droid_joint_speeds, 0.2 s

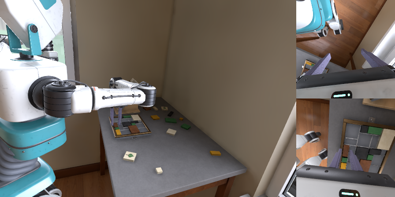R joints 85 27 -93 96 -95 85 16, 456 -88 39, 0 0 -100, 80 -59 0, 32. L joints 126 65 -85 134 128 -105 75, 260 240 272, 0 0 -100, 0 100 0, 128. Torso joints 345. Base. Camera -201 -698 548, 80 48 -35, 54 -84 9

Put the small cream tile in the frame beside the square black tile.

[0.09, 0.21, 0.06, 0.19, 0.09, 0.09, -0.03, 0.67, 0.00, -0.01, 0.00, -0.01, 0.00, 0.00, 0.00, 0.00, 0.000, 0.000, 0.000, 0.00]
